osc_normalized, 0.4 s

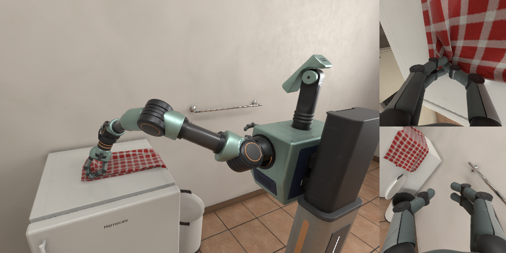R 500 -172 948, 56 81 -17, 66 -31 69, 30, tips 0 -24 145, 12 23 147, -12 23 146. L 500 718 870, 7 44 -89, -16 -88 -45, 0, tips 0 9 144, 12 1 146, -12 1 144. Camera -395 687 1419, 83 -43 -35, -44 -90 4

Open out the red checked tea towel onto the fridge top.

[0.000, 0.000, 0.000, 0.000, 0.000, 0.000, 0.52, 0.000, 0.000, 0.000, 0.000, 0.000, 0.000, 0.000, 0.000, 0.000, -0.007, 0.007, -0.001, -0.184, -0.113, 0.075, 1.00, 0.000, 0.000, 0.000, 0.000, 0.000, 0.000, 0.000, 0.000, 0.000]
